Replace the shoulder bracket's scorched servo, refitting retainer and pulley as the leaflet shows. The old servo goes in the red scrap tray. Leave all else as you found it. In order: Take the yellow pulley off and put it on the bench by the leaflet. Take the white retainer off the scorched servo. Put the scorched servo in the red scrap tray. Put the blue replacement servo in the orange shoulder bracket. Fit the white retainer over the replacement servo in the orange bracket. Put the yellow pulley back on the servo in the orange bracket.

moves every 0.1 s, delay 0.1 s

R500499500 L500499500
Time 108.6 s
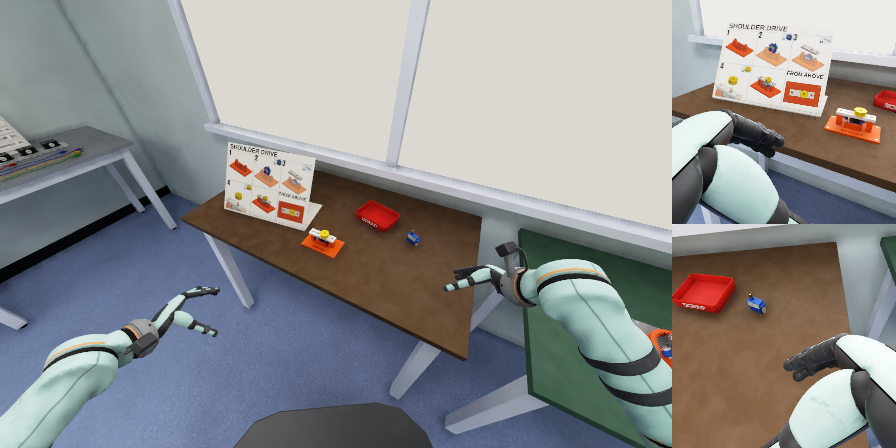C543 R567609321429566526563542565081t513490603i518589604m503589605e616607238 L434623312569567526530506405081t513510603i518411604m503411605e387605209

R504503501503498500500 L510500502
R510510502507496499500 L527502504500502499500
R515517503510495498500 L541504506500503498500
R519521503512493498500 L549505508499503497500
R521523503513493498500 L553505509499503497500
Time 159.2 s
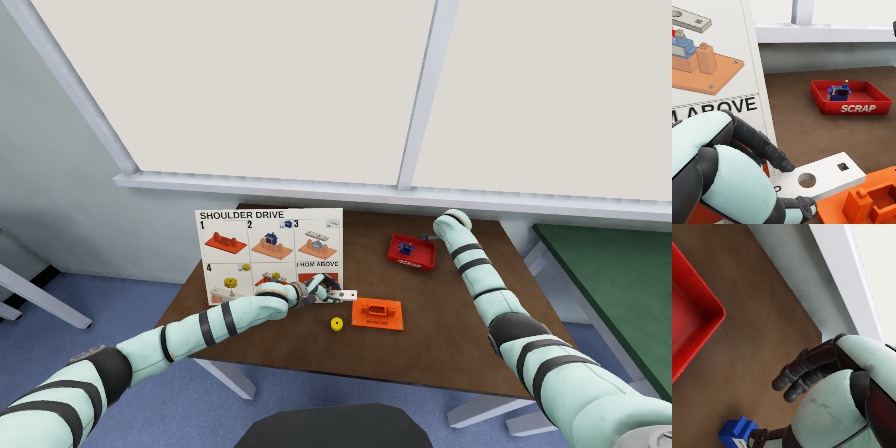C543 R604648373532592479554500584035t513515604i518563605m503564605e583607288 L503647335574567491488500401013t514479604i514444606m506462553e407607275

R514499492492501488500
R513500493493500489500
R511502493495500491500
R509504494496500493500
R505506496497500495500
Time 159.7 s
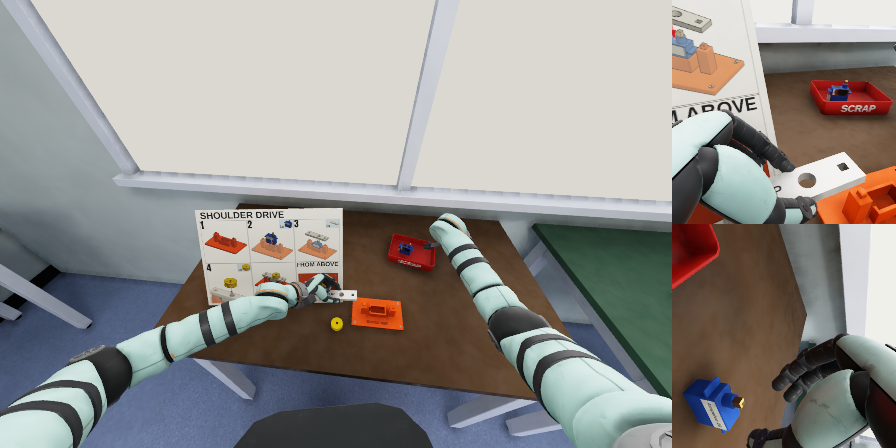C543 R613649369550580467555500584035t513515604i518563605m503564605e583606290 L503647335574567491488500401013t514479604i514444606m506462553e407607275

R502508497
R500505498
hold
hold
R499505499
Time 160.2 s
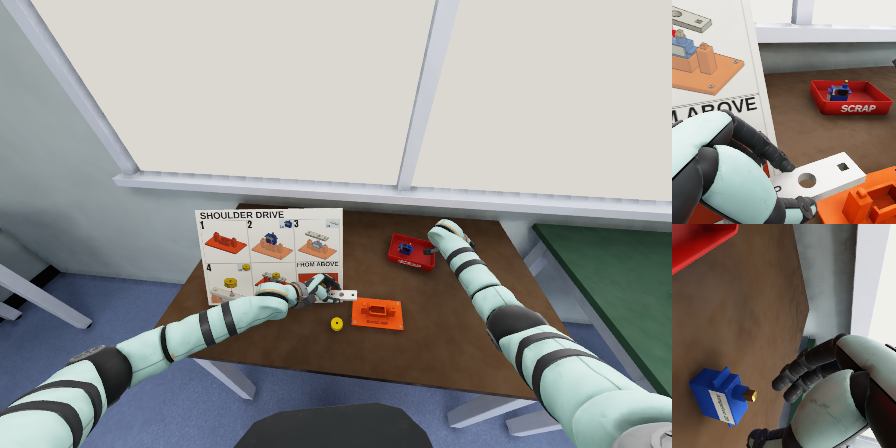C543 R614652368554577465555500584035t513515604i518563605m503564605e583605291 L503647335574567491488500401013t514479604i514444606m506462553e407607275

R499512500
R500514500
R499513499500499500500
R499510499
R500507499t500502500i500497500m500497500
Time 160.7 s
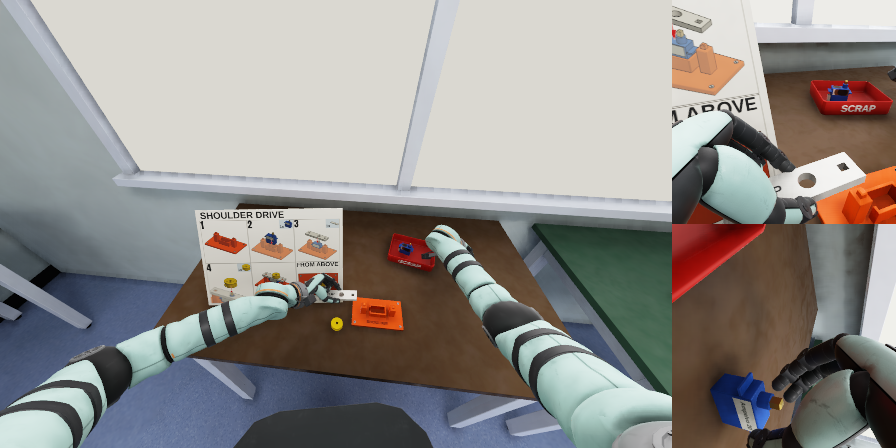C543 R614659369554576465555500584035t513515604i518563605m503564605e581604292 L503647335574567491488500401013t514479604i514444606m506462553e407607275

R500505499t500505500i500495500m500495500
R499504499i500495500m500495500
Rt500504500i500495500m500495500
Rt500503500i500495500m500495500
Rt500503500i500495500m500495500
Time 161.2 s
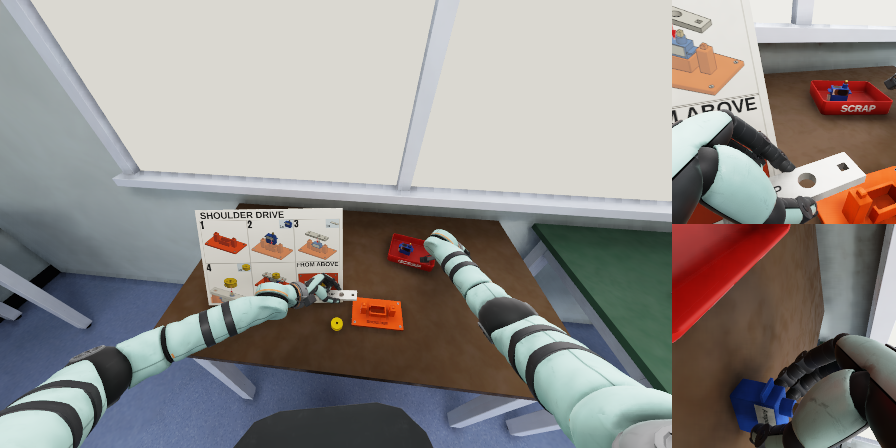C543 R614662369554577465554500584025t513520604i518558605m503558605e579603294 L503647335574567491488500401013t514479604i514444606m506462553e407607275

Rt500504500i500495500m500495500
Rt500504500i500495500m500495500
Rt500499500i500498500m500495500
Rt500506498i499496498m500498499
Rt501514496i499492497m501497498
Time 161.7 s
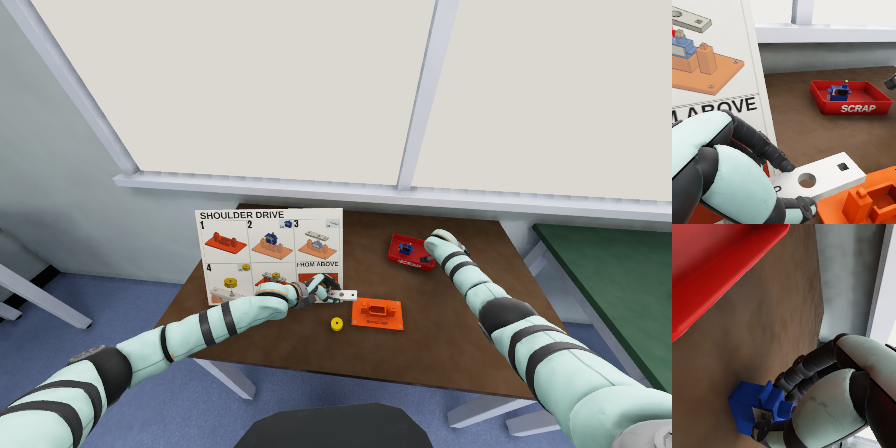C543 R614662369554577465554500584017t513522605i518552606m503552606e579603294 L503647335574567491488500401013t514479604i514444606m506462553e407607275

Rt502521493i499489495m501496497
Rt501519494i500489496
R500496498i500488496m500494497
R500487499
R499476499
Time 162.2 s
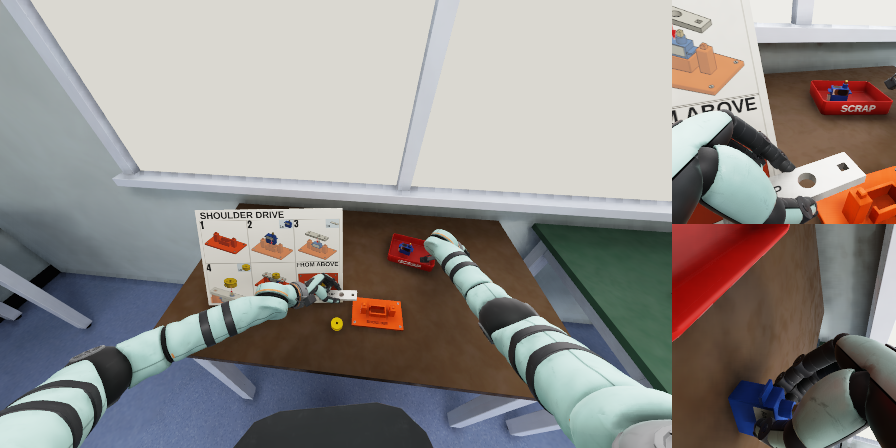C543 R614662369554577465554500584015t513524604i518551605m504552605e580604294 L503647335574567491488500401013t514479604i514444606m506462553e407607275

R498464498501499500500
R497457497500497500500e514505490
R493463494500492500500e515507486
R488475491500486499500
R485487490500483498500
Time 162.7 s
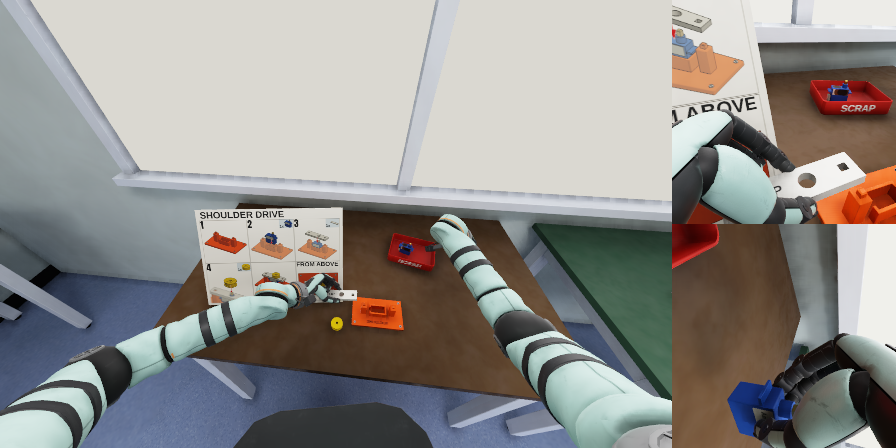C543 R613645368556577469549500587015t513524604i518551605m503552605e586607287 L503647335574567491488500401013t514479604i514444606m506462553e407607275

R485496490499482498500
R485499491499482499500
R485499491500481500500
R485499490500481500500
R485499490500482499500t503519494m500494498
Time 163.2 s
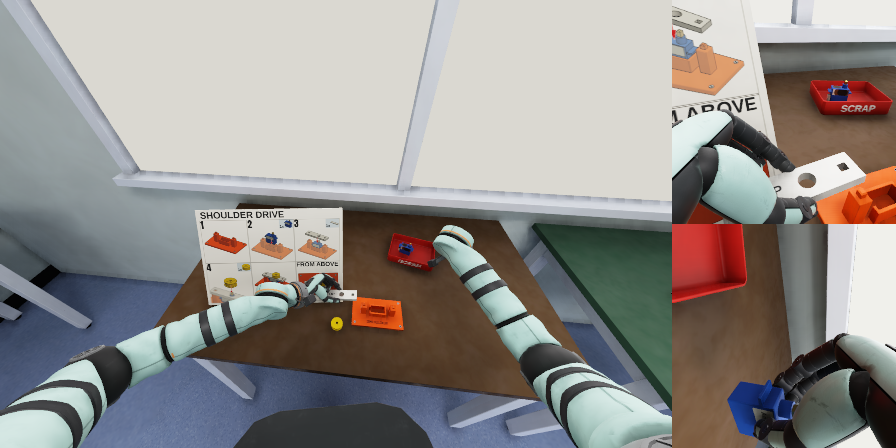C543 R605642364564576490517499599015t513524604i518551605m503552605e594612275 L503647335574567491488500401013t514479604i514444606m506462553e407607275

R486500491500482499500
R486500491500481500500
R486499491500481500500e521491486
R486499490500482500500e521489488
R486499490500482500500
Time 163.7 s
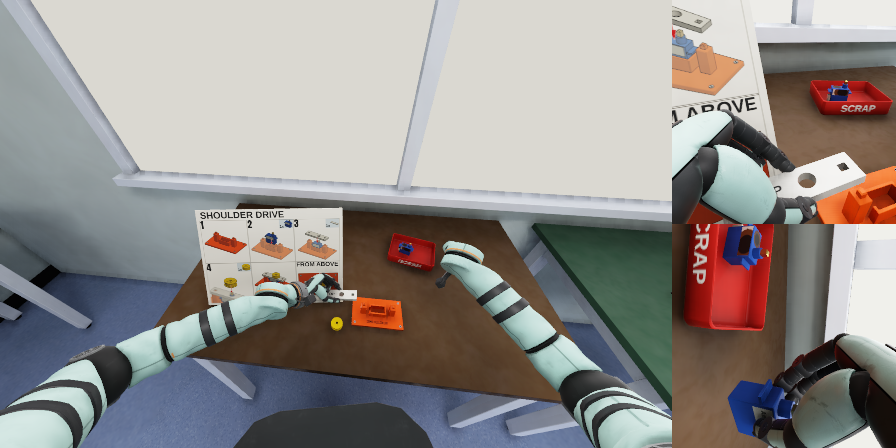C543 R597642361565575513482499598015t513524604i518551605m503552605e604611265 L502647335574567491488500401013t514479604i514444606m506462553e407607275

R486499491499481499500
R486499491500481499500
R485500490500481500500
R485499490500481500500
R486499490500481500500
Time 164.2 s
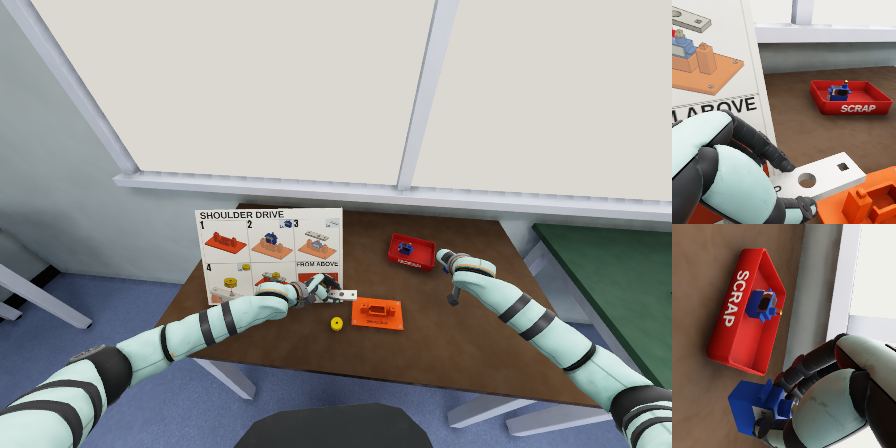C543 R589642357558574535449500586015t514524604i518551605m503552605e614604259 L502647335574567491488500401013t514479604i514444606m506462553e407607275

R486499491500482500500
R486499491500482500500
R487499491501481500500
R488499492501481500500
R487499492500481501500
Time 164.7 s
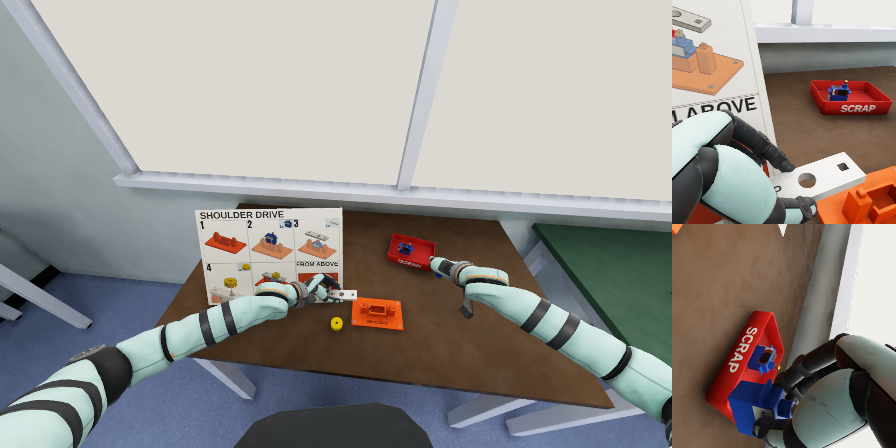C543 R581642353543573553423500563015t514524604i518551605m503552605e622595257 L502647335574567491488500401013t514479604i514444606m506462553e407607275

R487498491500481500500
R487498491501481500500
R487499492501482500500
R487499492500482500500
R487498492500481500500
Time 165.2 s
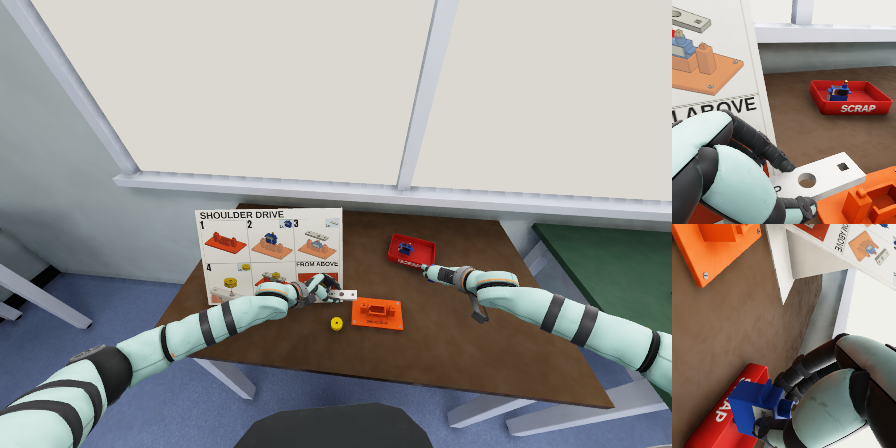C543 R574642349523572566406499533015t514524604i518551605m503552605e627583260 L502647335574567491488500401013t514479604i514444606m506462553e407607275

R488498493500481500500
R488499493500481500500
R488499492500482500500
R488498492500482500500
R488498492501481500500
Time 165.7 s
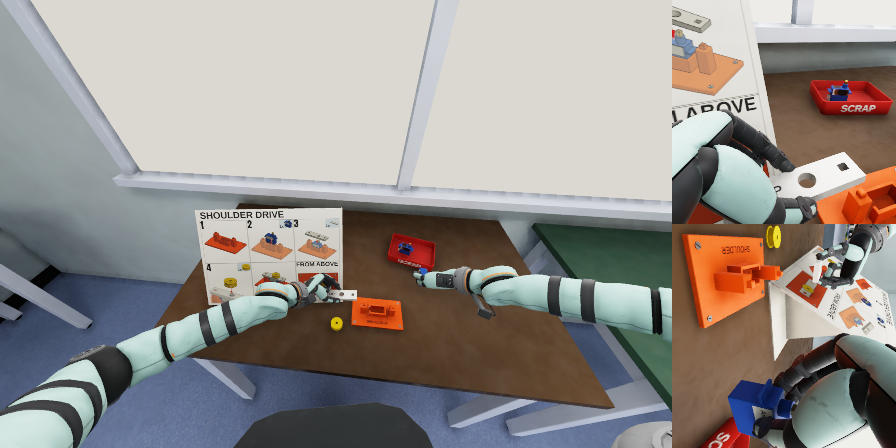C543 R566642345499571570400500499015t514524604i518551605m503552605e627565273 L502647335574567491488500401013t514479604i514444606m506462553e407607275

R488498492501481500500t501518494
R487498492500482499500
R487498493501481498500
R487498493502481498500
R487498493501482499500
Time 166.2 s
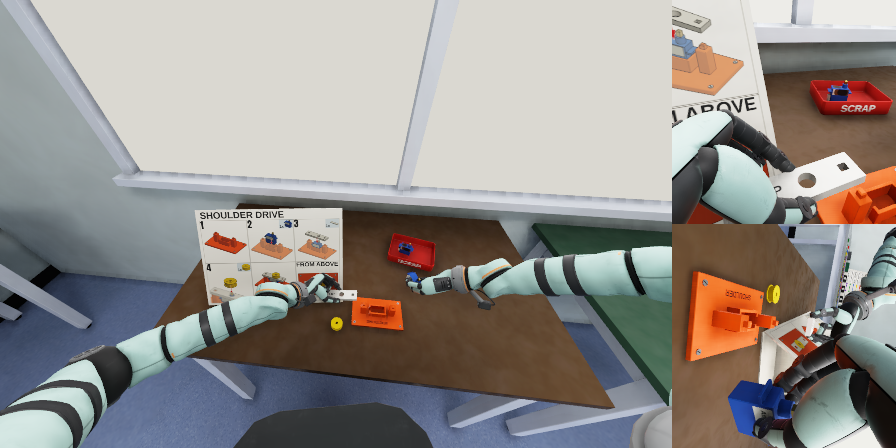C543 R558642341475569568407501464015t513524604i518551605m503552605e620554285 L502647335574567491488500401013t514479604i514444606m506462553e407607275

R487499494501482499500
R486499494502482498500
R486498493502482498500
R487498493502482499500
R487498493502482499500
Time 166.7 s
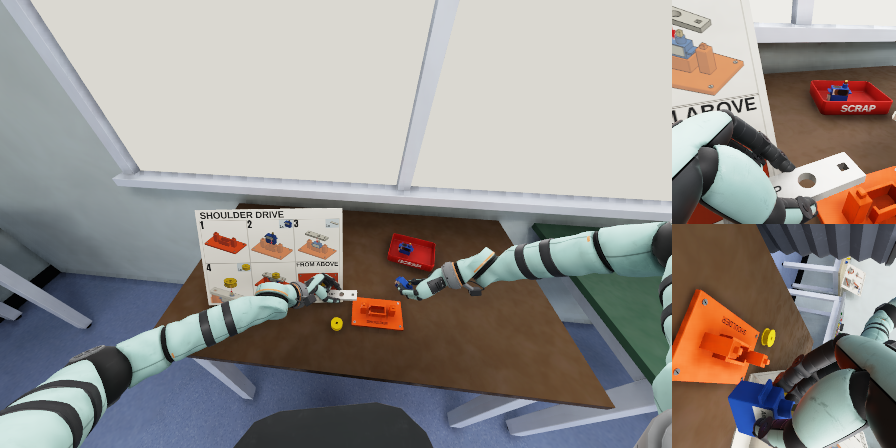C543 R551642338455568558424505435015t513524604i518551605m503552605e613552294 L502647335574567491488500401013t514479604i514444606m506462553e407607275

R487498494502482499500
R487499494502482499500
R486499494502482499500
R486498494502481498500
R487498494503482498500
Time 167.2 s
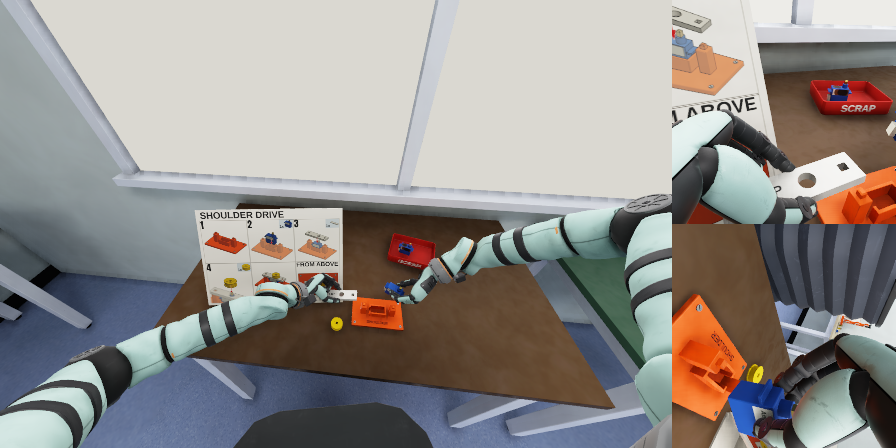C543 R543642334438567541451509413015t513524604i518551605m503552605e605551301 L502647335574567491488500401013t514479604i514444606m506462553e407607275

R487499493502483499500
R487499494502485499500
R489505495502487499500
R491511495501489499500
R494516497501493500500
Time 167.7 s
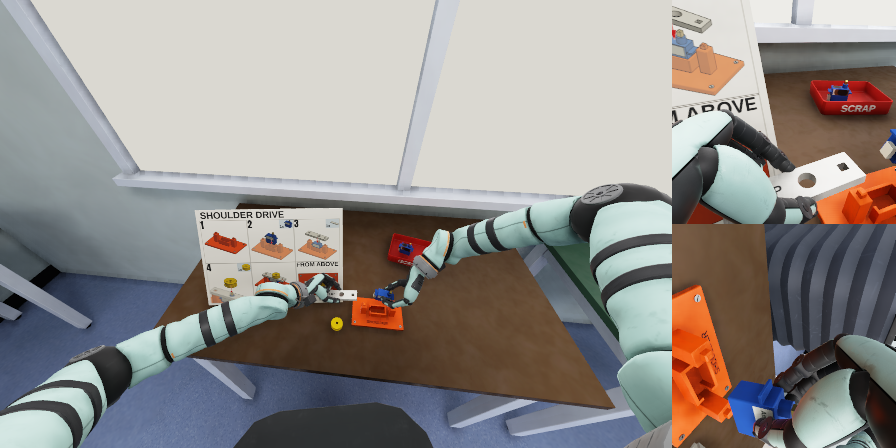C543 R536643331430567524480514403015t513524604i518551605m503552605e596552307 L503647335574567491488500401013t514479604i514444606m506462553e407607275

R497519498
R500516498
R501511499
R500505499500500499500e493504503
hold
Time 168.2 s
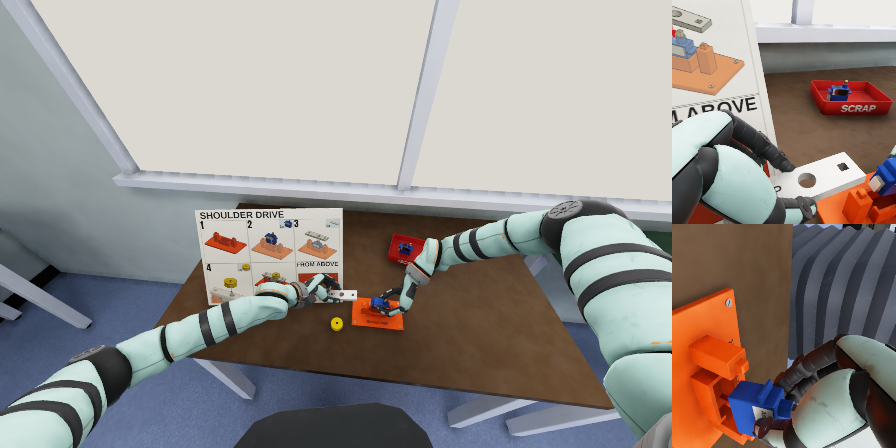C543 R535653330428567520487514402015t513524604i518551605m503552605e592560309 L503647335574567491488500401013t514479604i514444606m506462553e407607275

hold
hold
hold
R500500498500499500500
R500501498499499499500
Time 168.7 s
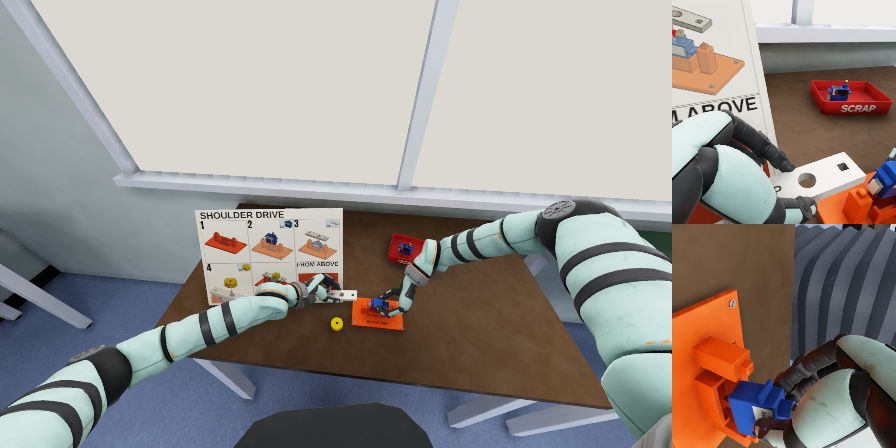C543 R535653330429568519487514402015t513524604i518551605m503552605e591560309 L503647335574567491488500401013t514479604i514444606m506462553e407607275

R500501499
R500501499
R500501499
R500501499
R500501497
